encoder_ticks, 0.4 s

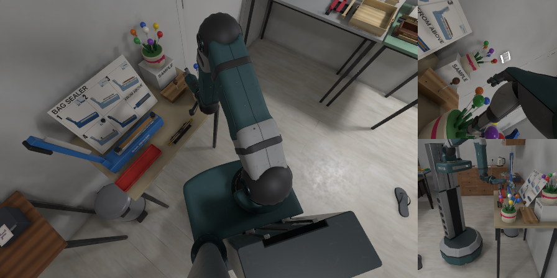R joints -5 57 118 -70 -21, 646 57 197, 64 -15 -75, 74 35 57, 96, tips 15 -12 123, 21 104 125, 4 106 125. Torso joints 809. Camera -2 157 938, 40 -11 -91, -27 -96 0
1988,2699,3390,1249,1813,96,15,-12,123,21,104,125,4,106,125,809

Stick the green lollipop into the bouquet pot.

2034,2566,3470,1347,1888,96,15,-12,123,21,106,125,4,106,125,809
